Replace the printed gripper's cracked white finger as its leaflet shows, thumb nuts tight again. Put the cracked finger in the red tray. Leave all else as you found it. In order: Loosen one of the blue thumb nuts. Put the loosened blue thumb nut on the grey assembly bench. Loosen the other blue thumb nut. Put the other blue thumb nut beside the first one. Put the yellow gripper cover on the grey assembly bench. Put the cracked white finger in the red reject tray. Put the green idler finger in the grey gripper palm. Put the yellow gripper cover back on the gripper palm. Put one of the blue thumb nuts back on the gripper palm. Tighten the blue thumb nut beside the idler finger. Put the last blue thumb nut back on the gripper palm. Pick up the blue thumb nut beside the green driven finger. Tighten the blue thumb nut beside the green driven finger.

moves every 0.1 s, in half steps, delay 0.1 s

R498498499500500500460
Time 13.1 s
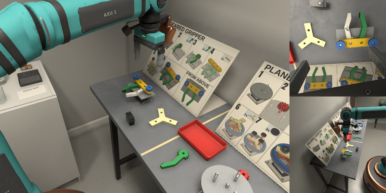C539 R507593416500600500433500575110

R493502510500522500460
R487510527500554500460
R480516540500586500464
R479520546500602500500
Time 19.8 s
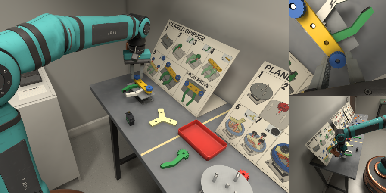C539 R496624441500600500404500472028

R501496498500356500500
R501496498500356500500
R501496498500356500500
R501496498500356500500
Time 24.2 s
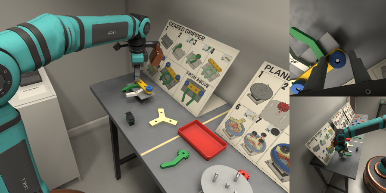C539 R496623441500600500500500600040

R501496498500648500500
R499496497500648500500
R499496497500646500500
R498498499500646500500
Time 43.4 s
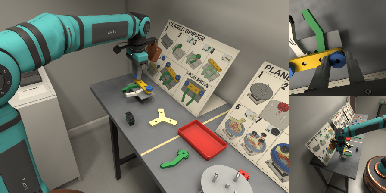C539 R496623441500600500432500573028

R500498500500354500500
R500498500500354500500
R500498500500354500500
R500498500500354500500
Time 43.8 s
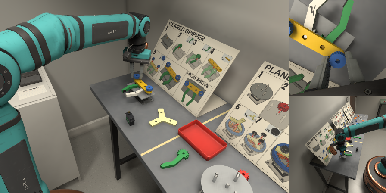C539 R496623441500600500400500500028

R500498500500354500500
R500498500500354500500
R500498500500354500500
R500498500500352500500
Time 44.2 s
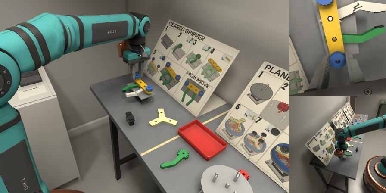C539 R496622441500600500425500434028

R500498500500352500500
R500498500500352500500
R500498500500354500500
R500498500500354500500
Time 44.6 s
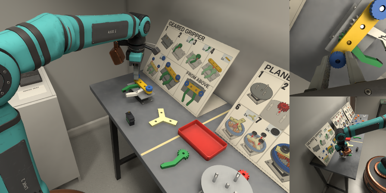C539 R496622441500600500498500400028

R500498500500358500500
R498498499498390499500
hold
R498498499500474500500
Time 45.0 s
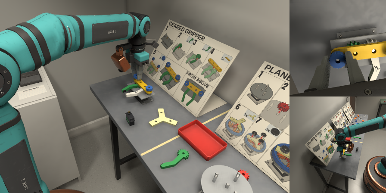C539 R496622441500600500567500426028

R498498499500492500500
hold
hold
hold
R501498498500500500512
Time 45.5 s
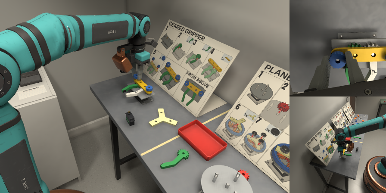C539 R496622441500600500570500428028

hold
hold
hold
R498498499500518500500
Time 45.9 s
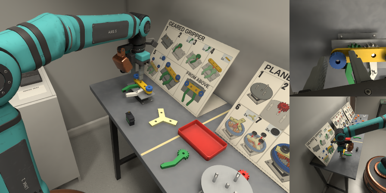C539 R496622442500600500570500428040

R498498499500560500500
R498498499500602500500
R499496497500630500500
R499496497500642500500
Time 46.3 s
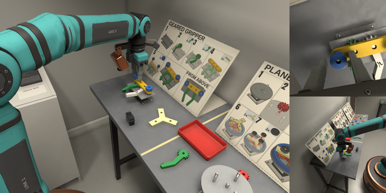C539 R496623442500600500541500409040

R499498497500646500500
R499498497500646500500
R499498497501646498500
R499496497501646498500
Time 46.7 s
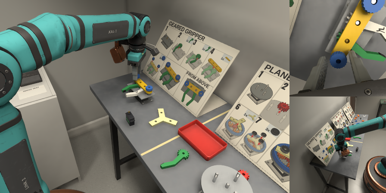C539 R496623442500600499453499412040

R499496497501646498500
R499498497503646499500
R499498497503646499500
R498498499500646500500
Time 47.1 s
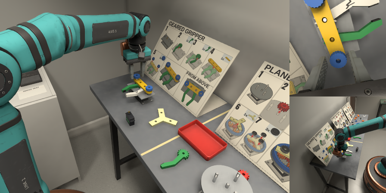C539 R496622442500600500406500465040

R498498499500646500500
R498498499500646500500
R499498497501646498500
R499496497501646498500
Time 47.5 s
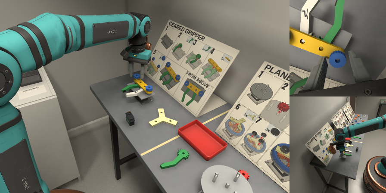C539 R496623442500600500415500553040

R499498497500646500500
R499498497500646500500
R499498497500646500500
R498498499500646500500
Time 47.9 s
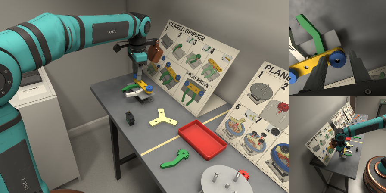C539 R496623441500600500482500598040

R498496499500646500500
R498498499500646500500
R499498497500646500500
R499498497498646499500
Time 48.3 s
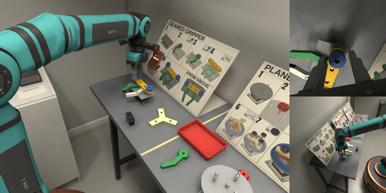C539 R496623442500600500559500580040

R499498497500646500500
R498498499500646500500
R499498497500646500500
R499496497500630500500
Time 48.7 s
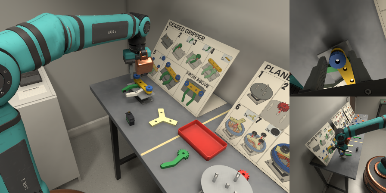C539 R496623442500600500598500521040

R501496498500588500500
hold
hold
hold
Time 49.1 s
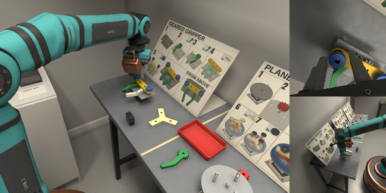C539 R496622442500600500596500473040

hold
R499498497500500500484
hold
hold
R499498497
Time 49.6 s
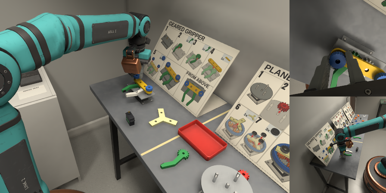C539 R496622442500600500596500473029

R499498497500498500500
R499498497500464500494
R499498497500420500500
R499498497500382500500
R499498497500366500500
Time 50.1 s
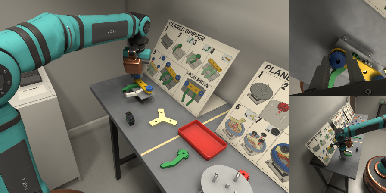C539 R496622442500600500599500488029

R499498497500360500500
R499498497500360500500
R501498498500358500500
R501498498500358500500
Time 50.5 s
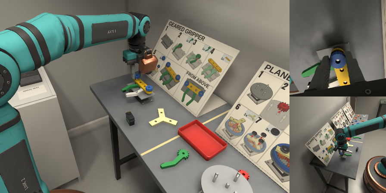C539 R496622442500600500573500568028

R501498498500358500500
R501498498500358500500
R501498498500358500500
R501498498500358500500
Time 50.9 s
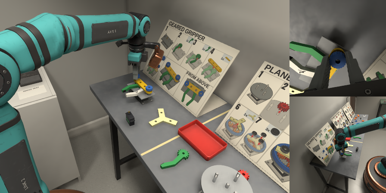C539 R496622441500600500512500599028

R501498498500358500500
R501498498500362500500
R501496498500394500500
R500494500501438498500
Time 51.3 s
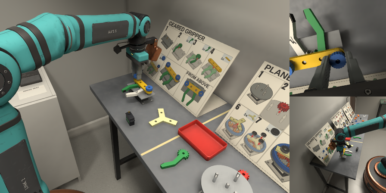C539 R496622441500600499431500572028

R500492500
hold
hold
hold
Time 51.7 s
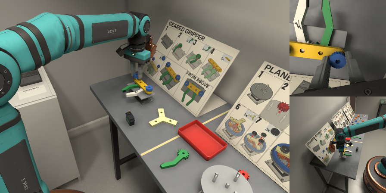C539 R496622441500600499419500558028

R501482498
R496466502
R469460518502506501500
R438464538500514500500
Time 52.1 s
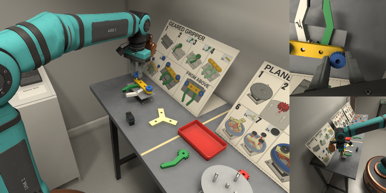C539 R496619442500600500419500559028

R407478555500522500500
R396490565500528500500
R393508565502532501500
R399528560502534501500
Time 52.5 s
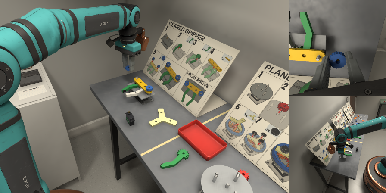C539 R482616451501600499426501568028

R418562546502530501500
R442590533502524501500
R469606518502516501500
R487604505
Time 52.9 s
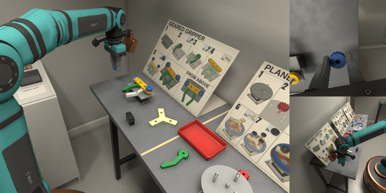C539 R470624458501600500437500578028

R496584499
R498560496
R499534497500500500500
hold
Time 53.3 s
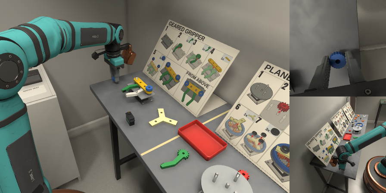C539 R468640459500600500440500580028

hold
hold
R499500497500500500514
hold
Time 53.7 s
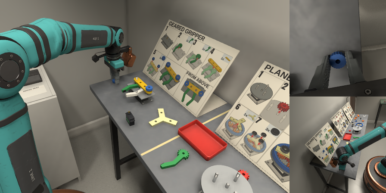C539 R468641459500600500440500580032

hold
hold
R499492497
R501466498
R501434498
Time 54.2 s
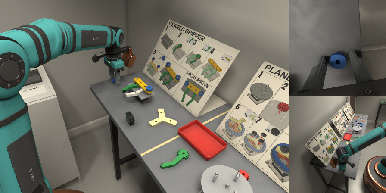C539 R468641459500600500440500580042

R504396493500504500500
R512376486500510500500
R533380465500526500500
R558400443500542500500
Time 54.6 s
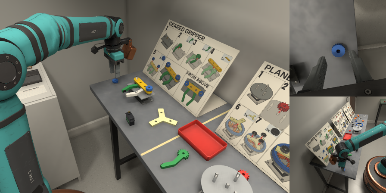C539 R469628459500600500442500581042

R583436421500558500500
R597466406500570500500
R604486399500576500500
R607496396498580499500
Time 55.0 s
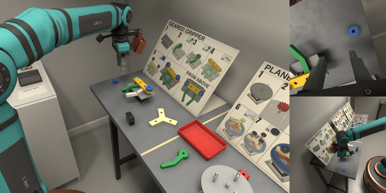C539 R480616448500600500466500594042

R608498394498578499500
R607500396498574499500
R603512401498566499500
R592526410498554499500
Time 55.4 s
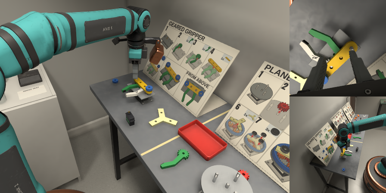C539 R499615430499600500514500599042

R564542437499536497500
R535550463499520497500
R513540485
R503524495
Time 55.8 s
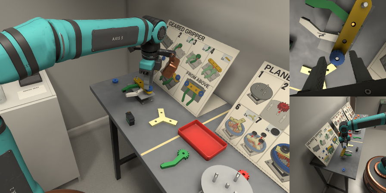C539 R509622420500600500534500594042

hold
hold
hold
hold
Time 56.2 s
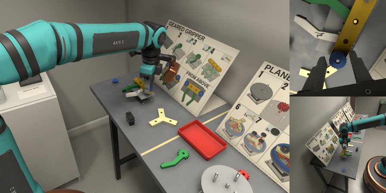C539 R510624420500600500535500594042

R498498499500500500477
hold
hold
hold
R499496497500476500500
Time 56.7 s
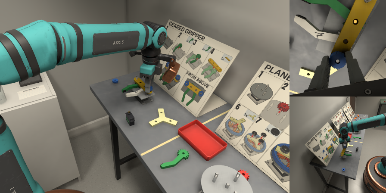C539 R510624420500600500535500594029

R498496499500432500500
R498496499500390500500
R498496499500366500500
R498496499500358500500
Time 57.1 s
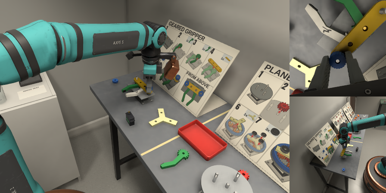C539 R510624420500600500487500599029

R499496497500354500500
R499496497500354500500
R499496497500354500500
R499496497500354500500
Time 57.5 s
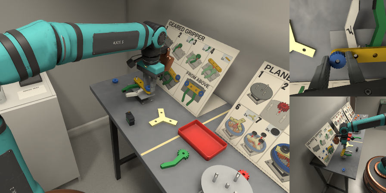C539 R510624420500600500419500559029

R499496497500354500500
R499496497500354500500
R499496497500354500500
R499496497500354500500
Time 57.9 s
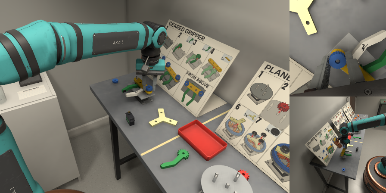C539 R509624420500600500402500481029

R499496497500354500500
R499496497500354500500
R499496497500354500500
R499496497500354500500
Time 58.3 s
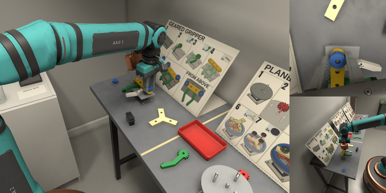C539 R509624420500600500447500415029

R499496497500354500500
R499496497500354500500
R501496498500354500500
R501496498500380500500
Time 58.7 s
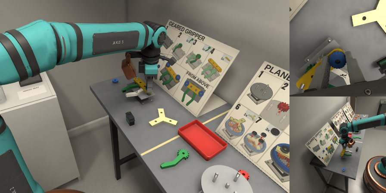C539 R509624420500600500516500401029

R501496498500422500500
hold
hold
hold
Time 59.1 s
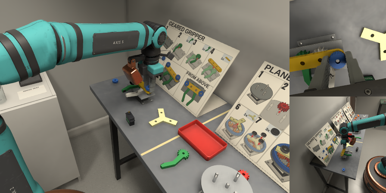C539 R509624420500600500557500418029

hold
R499498497
hold
hold
hold
R499498497500500500500
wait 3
R499498497500500500511
hold
